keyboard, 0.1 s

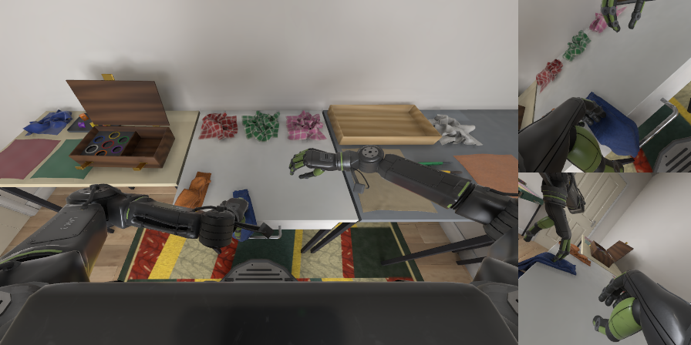R 137 511 351, -48 87 12, -85 -49 21, 24, tips 15 27 124, 21 66 125, 4 67 125, -13 67 122, -27 68 110. L -59 561 192, -1 100 -10, -13 -10 -99, 78, tips 15 0 124, 21 -93 125, 4 -93 125, -12 -94 121, -27 -92 108. Base. Head 0 55. Camera 1362, 0 82 57, 100 0 0

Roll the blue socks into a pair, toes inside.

R> x1 L> d1 r1 w5 k2 x18 thumb 0 -10 0 index -1 9 0 middle -1 9 -1 ring 0 10 0 little 0 10 0
